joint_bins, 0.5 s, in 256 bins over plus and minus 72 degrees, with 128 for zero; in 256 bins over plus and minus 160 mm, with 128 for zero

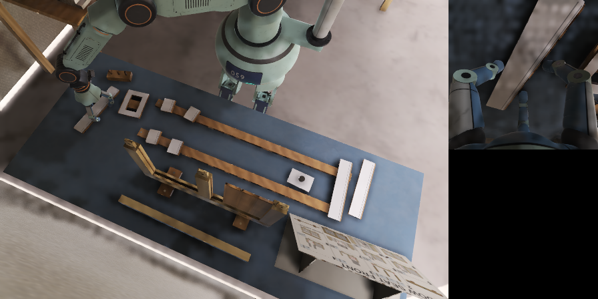R joints 52 75 55 8 47 -139, 378 -510 16, 1 3 -100, 13 99 3, 74, tips 0 -45 147, 39 23 147, -38 22 147. Torso joints 301. Base. Camera 742 167 1026, -36 -12 -92, -38 92 3

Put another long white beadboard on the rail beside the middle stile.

128 128 128 128 128 128 89 128 138 128 120 124 128 136 123 128 128 128 128 128
